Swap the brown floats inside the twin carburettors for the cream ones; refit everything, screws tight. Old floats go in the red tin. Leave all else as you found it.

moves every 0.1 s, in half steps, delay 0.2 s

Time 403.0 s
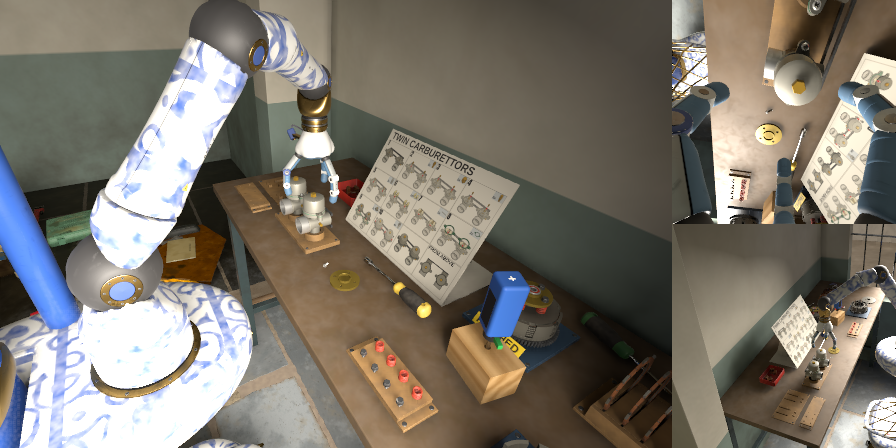C531 R491598452499600501600501509109t500436647i554531647m447531647e465507378

R509512458498548501500t500508500i491495500m510495500e490486480
R508514462500544500500t500508500i490494499m510495498e489488484
R505516465499542498500t500508500i490494495m510494493e489490489
R505518467498542499500t500508500i490494491m510494490
R506520469498542501500t500508500i489494487m511494488
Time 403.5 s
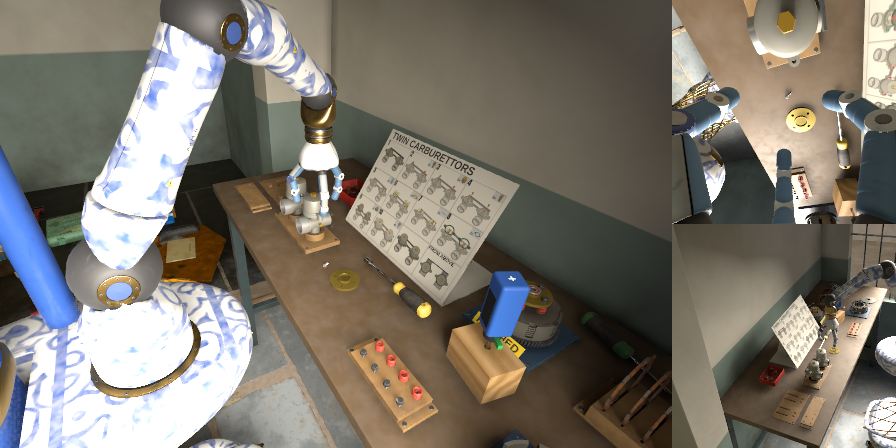C531 R494601440500600501593501463080t500447647i540523646m461523646e462503373

R507520471500540500500t500511494i490495490m510494492
R507522473500542500500t500512490i491495495m509495496
R505526474500544500500t500512487i491495498m508495498
R504530478500538500500t500511491i495497499m505497499
R505534482499532498500t500508496i496497500m503498500
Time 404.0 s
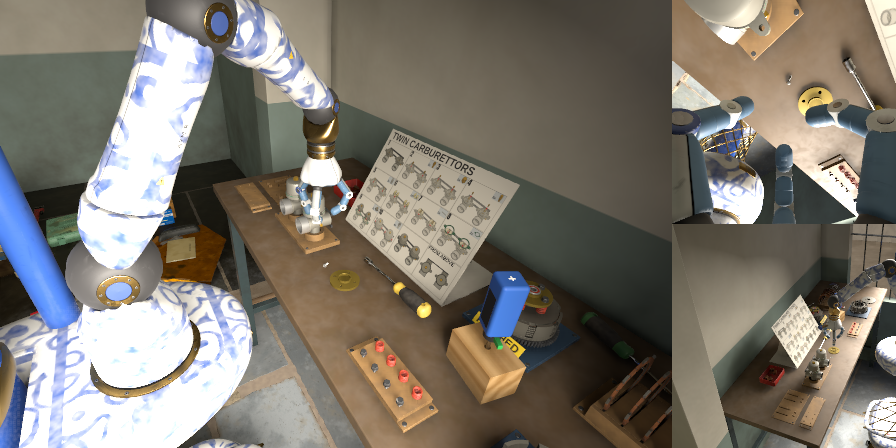C531 R495607432500600500570500429045t500463639i524514633m477513633e460502372

R505540488499520498500t500506499m502499500
R502546493t500505500
R500550500t500505500
R500550506
R500550508t500504498i496498498m503498498
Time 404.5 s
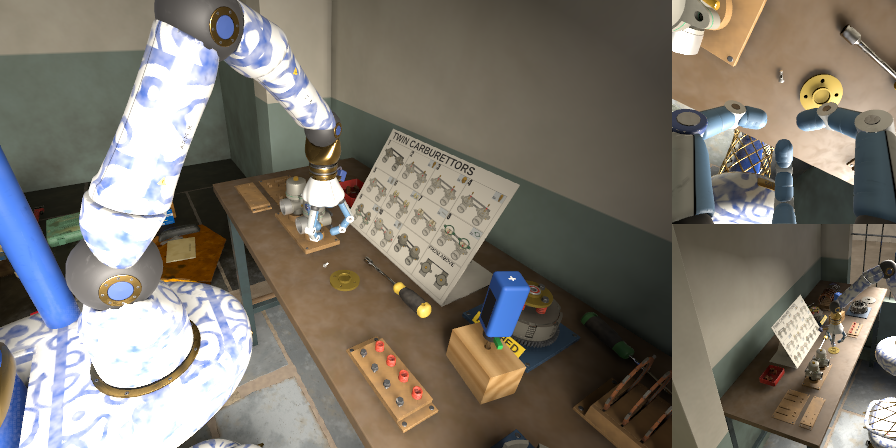C531 R496618429500600500555500416029t500475633i519511633m482511632e463505375

R498548509t500502500i499500500m500500501
R498540509m499500500
R500532506m499501501
R499518502i501501500
hold
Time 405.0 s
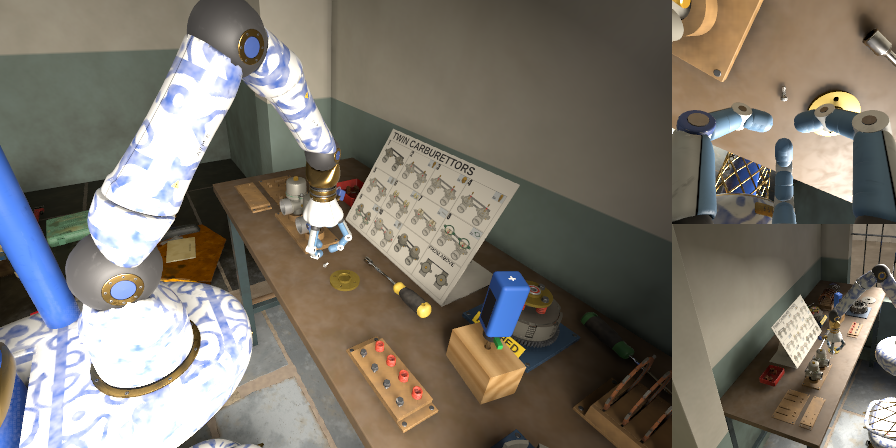C531 R496630431500600500555500417025t500479633i517510633m482510632e468510381

R500498500
hold
hold
hold
R502512499
R502526499
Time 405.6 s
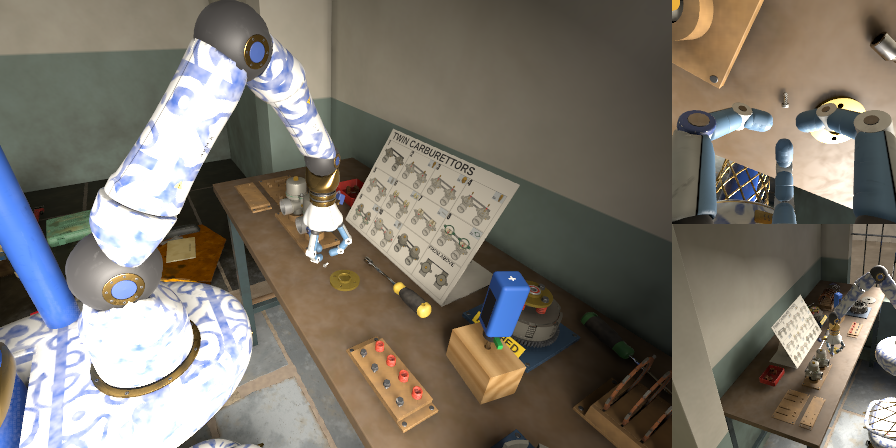C531 R496632431500600500555500417026t500479633i518511632m482511633e468510381

R502530499500498500500
R499530498e517516508
R499524498
R502520499
R500516500
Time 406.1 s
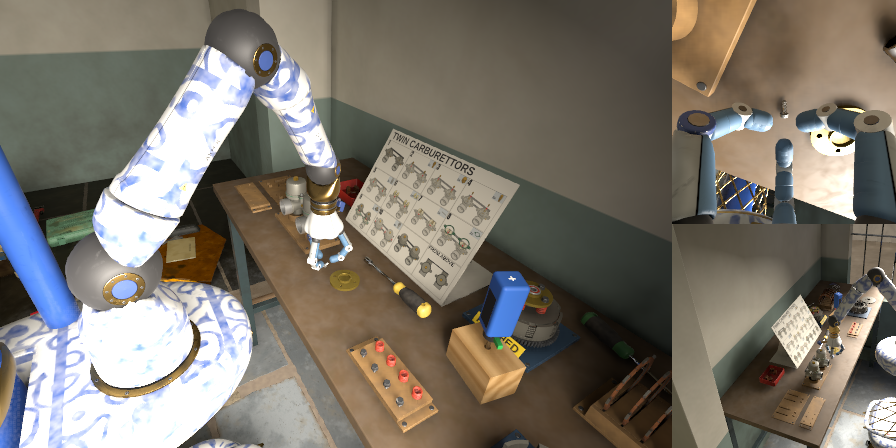C531 R496639431500600500556500417026t500479633i518511632m482511633e472514384

R500514500
R500508500
hold
R500502500t500499500
hold
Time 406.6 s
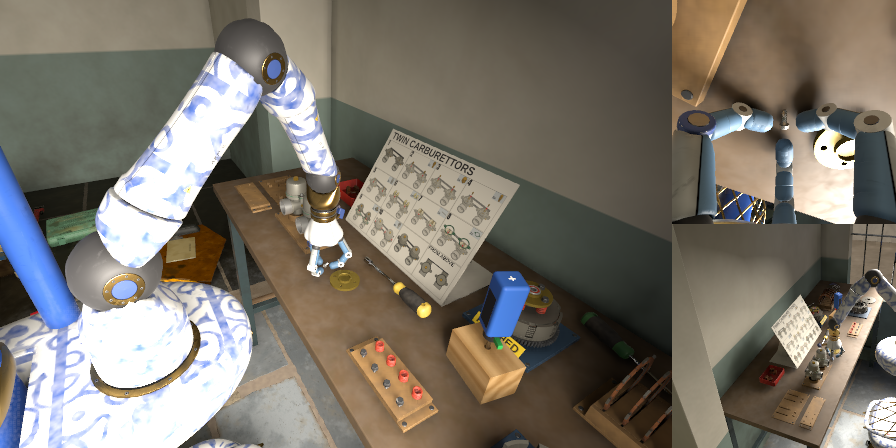C531 R496642431500600500556500417026t500479632i518511632m482511632e473515385

Rm499500500
R501502502
hold
Rt500499501
hold
Ri501499501m500500501
hold
Rt500502501i499498501m501499501
R501502502t500504500i496498500m504498500
Rt500504500i496498500
Rt500504500i496498500m504498500
Ri496498500m504498500
Rt500503501i496498501m504498501
Rt500503501i496498501m504498501
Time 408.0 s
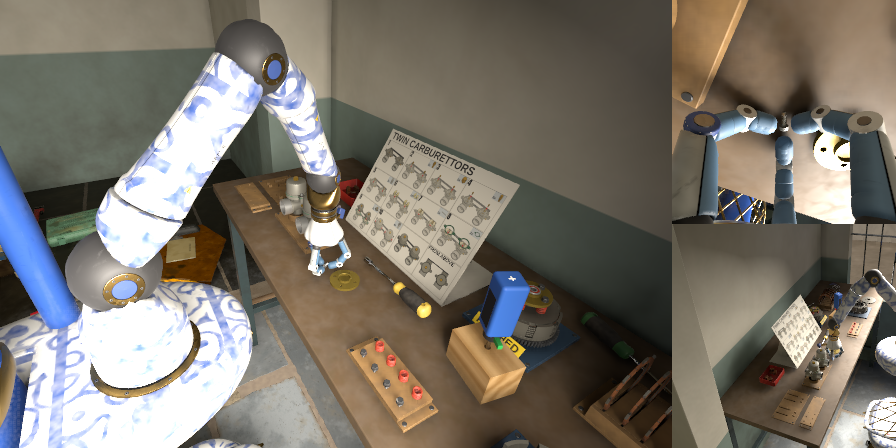C531 R497642431500600500556500417015t500485632i513508632m487508632e473516386

Rt500504500i496498500m504498500
R500502500t500504500i496497500m504497500
Rt500499500i501500500m504497500
Rt500499500i500499500m500499500
Rt500502499i497498498m502499498
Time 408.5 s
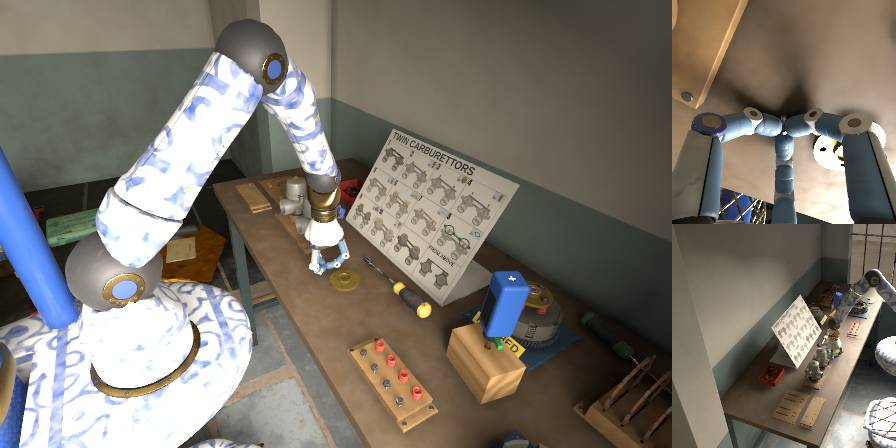C531 R497642431500600500556500417005t500489632i509505633m492505633e473515386

Rt500505497i494497496m504498496
Rt500504498m504498497
hold
R500494500i496498498
R500486500
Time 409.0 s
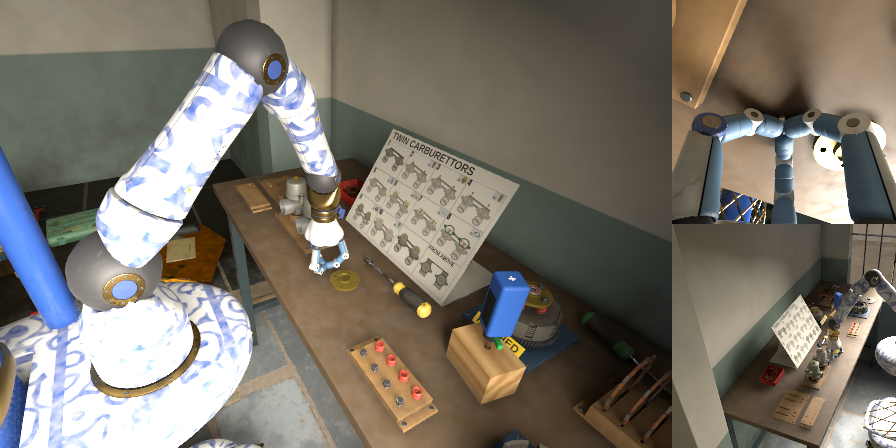C531 R497642431500600500556500417003t500490631i508504631m492505632e473516386

R498478501
R498476499
R499474498
R502474499
hold
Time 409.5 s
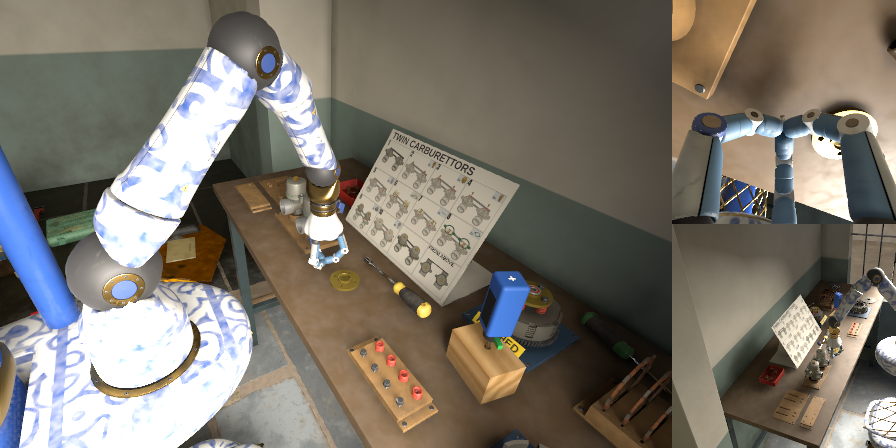C531 R496637431500600500556500417003t500490631i507504631m492505632e471513383

R500496500
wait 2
R500498500
R500496500i496499498m505497496
R500492500499504502500
R502490499498508507500
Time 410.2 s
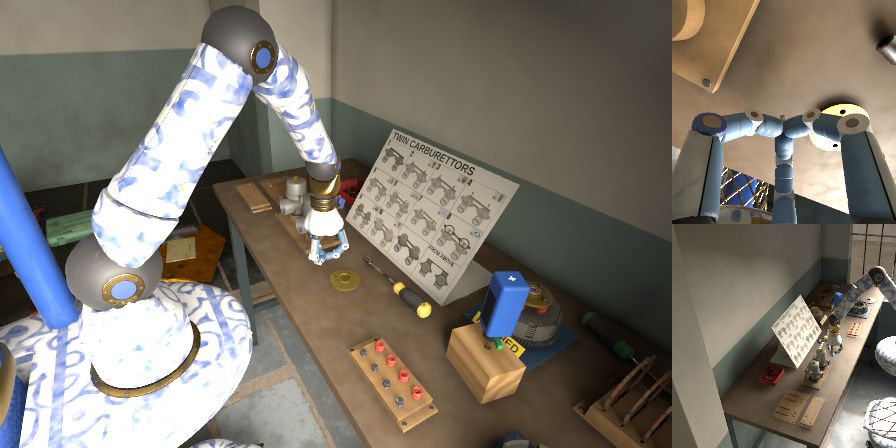C531 R496635431500600500556500417003t500490631i507504631m492505632e470512382

R502486499499516511500
R502484499498522515500
R504480499495530520500
R506478500494538524500
R506478500494544531500
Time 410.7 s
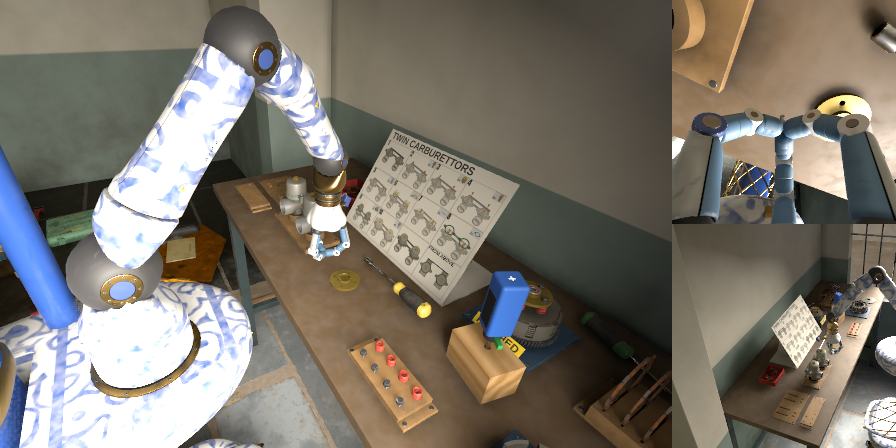C531 R497631431491600498544503410003t500490632i507504631m492505632e473513381

R506476498493548535500
R508474498494550537500e543526482
R508474500494550539500
R508474500497550540500
R508476500497550540500
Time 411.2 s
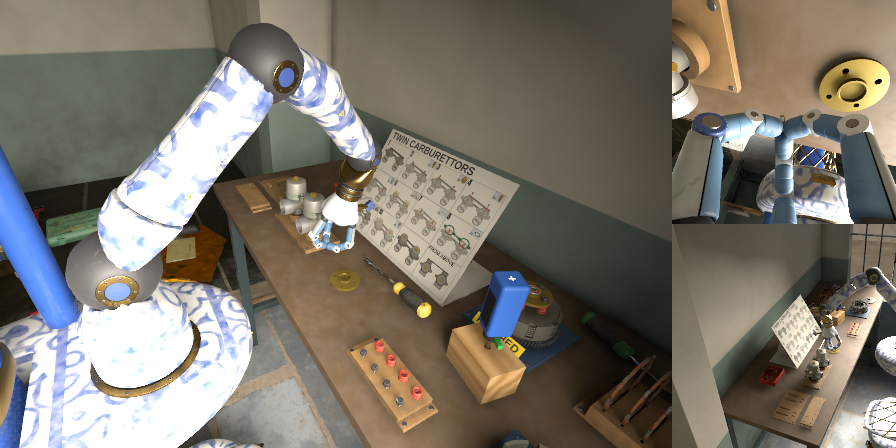C531 R498624431461592503500503400002t500490632i507504631m492505632e482518377

R506476500497548540500
R507478502499548540500
R505478505501546541500
R504480507502546543500
R503484510504546543500i497498499
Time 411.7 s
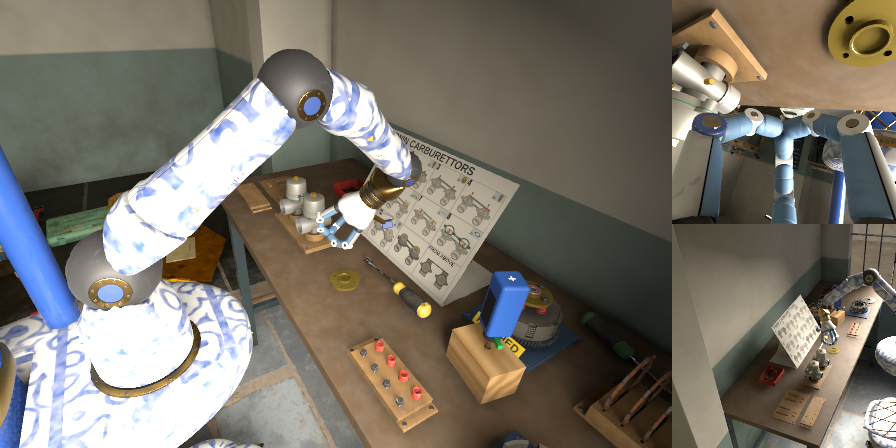C531 R499617432436572525455492411002t500490632i507504631m492505632e491524371

R501486512505544540500
R499486513507544540500e524518458
R498488515509544541500
R496492516511542540500
R493496519511540539500
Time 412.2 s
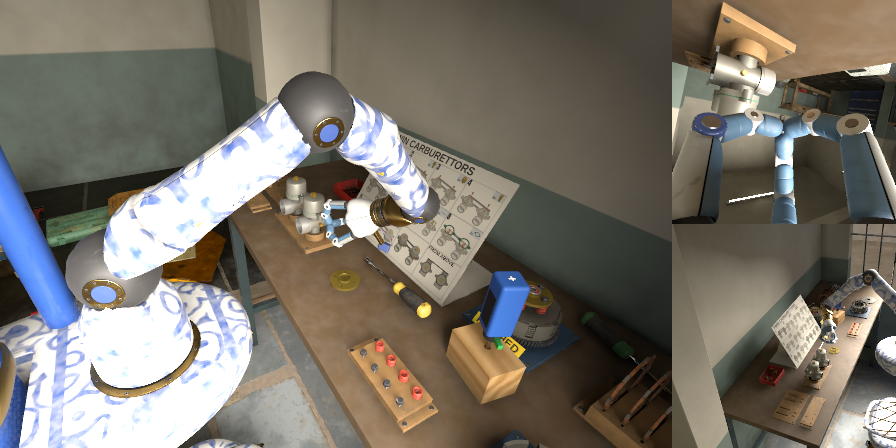C531 R499612436430544557429471435002t500490632i507504632m492504631e497529361

R492498523512536534500
R492498523512532530500
R490500524511528526500
R490502524510522520500
R489502526506516513500
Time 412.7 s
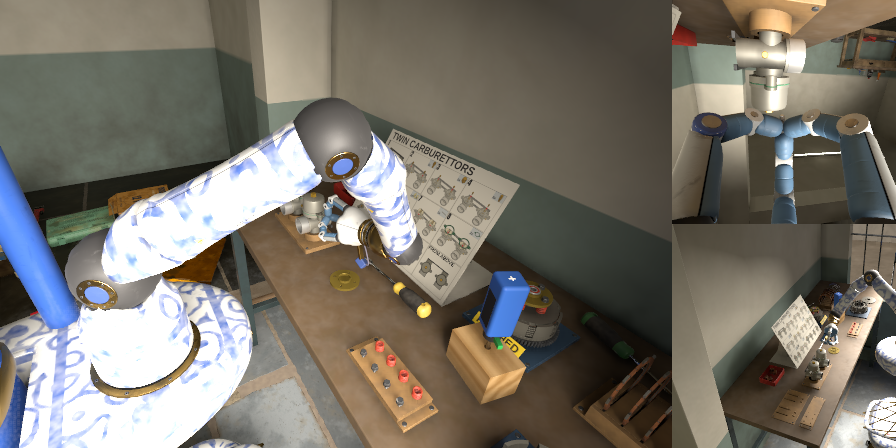C531 R498610443444515582423452457002t500490632i507504632m492504631e502535354

R490502524505510509500
R489502522504506505500
R493502521
R492500517
R494500514
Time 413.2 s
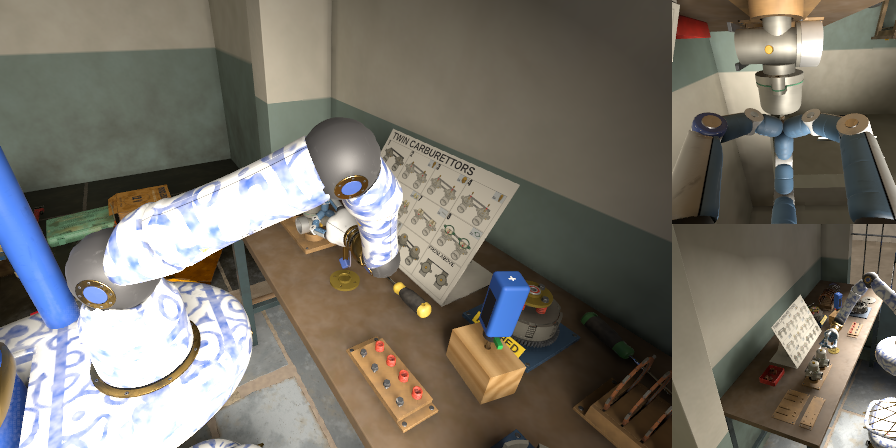C531 R495611450453506588424447463002t500490632i507504632m492504631e504539355

R496502509t500503498i497499498m504497497
R497502505
R499500502
hold
hold
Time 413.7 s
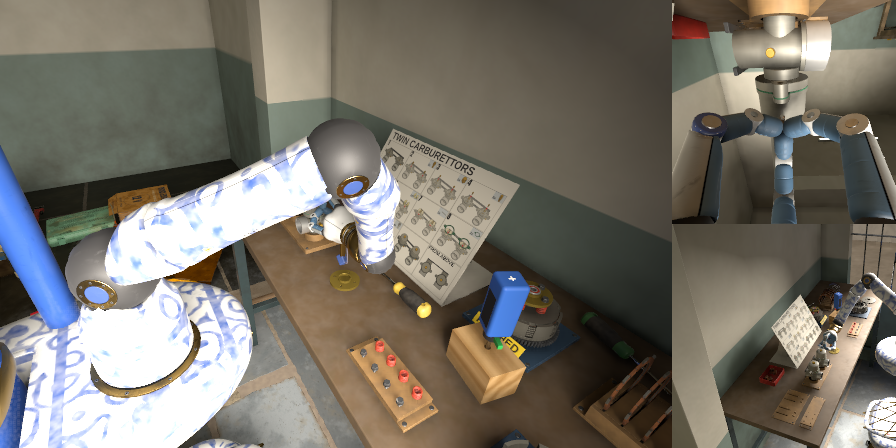C531 R494611452453506588424447463002t500490632i507504632m492504631e504539356

hold
R497500505
R496500509
R496502509
R496502509
R498504507
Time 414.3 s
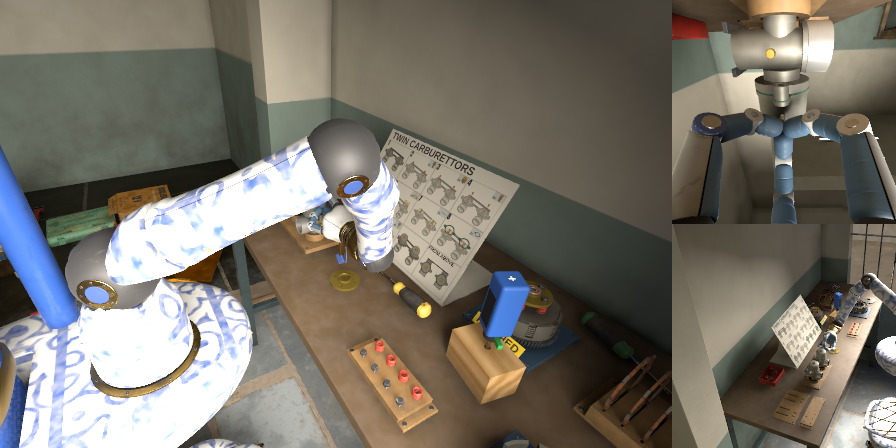C531 R493611454453506588424447463002t500490632i507504632m492504632e504540357

R499504502
R498502501
hold
R500500500
hold
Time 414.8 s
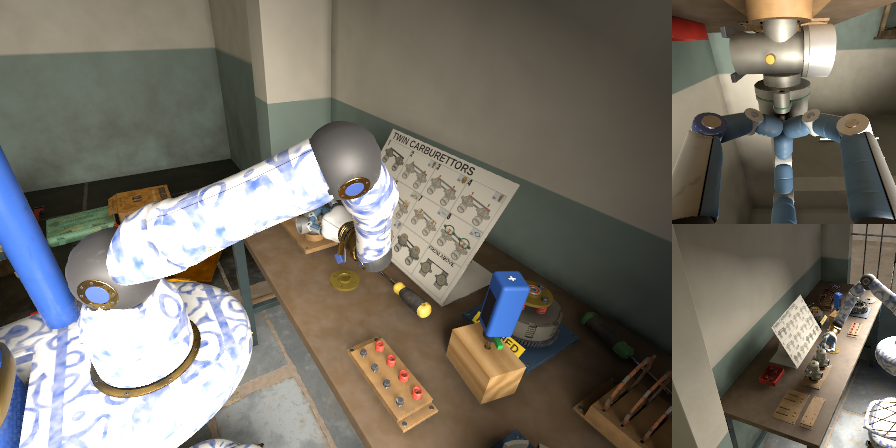C531 R493612455453506588424447463002t500490632i507504632m492504632e504540358

hold
R500502500
hold
R502504499
R502504499
R500504500
hold
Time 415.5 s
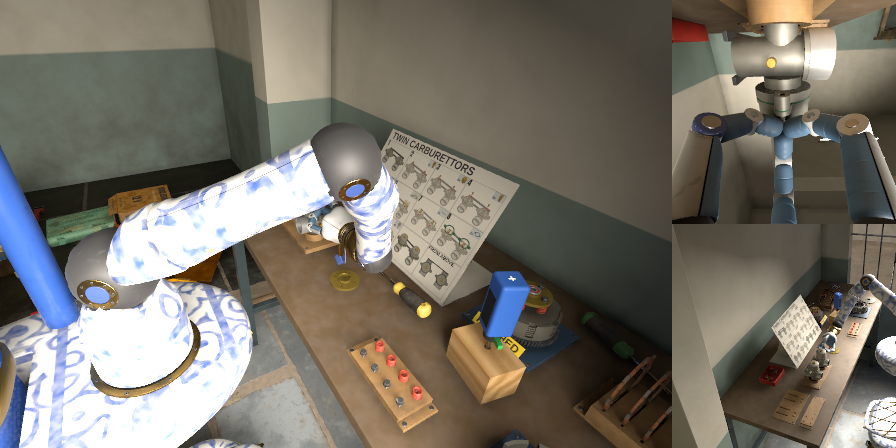C531 R493613455453506588424447463002t500490632i507504632m492504632e504541358

R500502500
hold
hold
hold
R500502500
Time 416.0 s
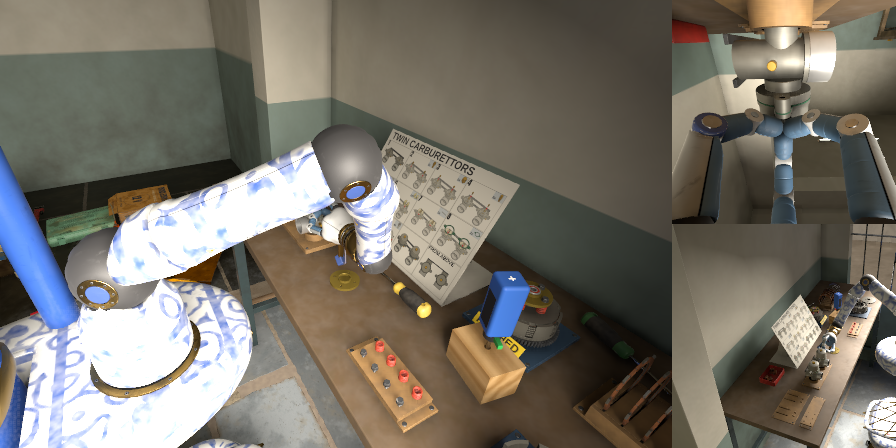C531 R493613455453506588424447463002t500490632i507504632m492504632e505542358

R498504501
hold
hold
R500502500
R500500500
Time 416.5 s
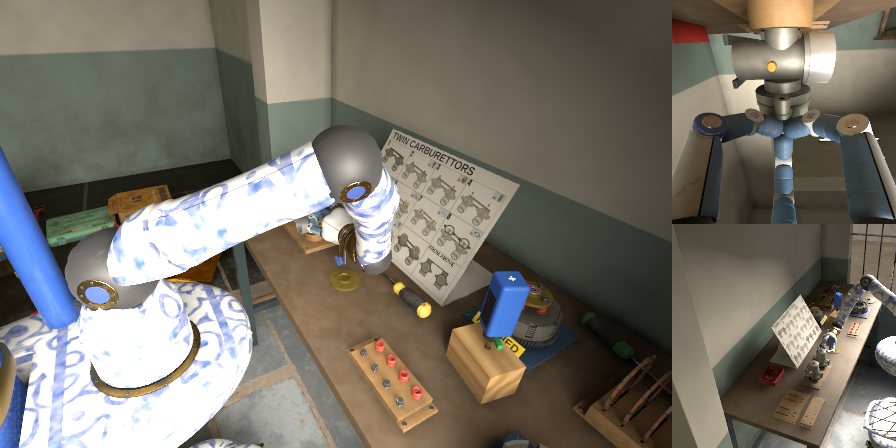C531 R493613455453506588424447463003t500490631i507504631m491505632e505542358

R498498501
hold
Ri499499500m505498497
hold
hold
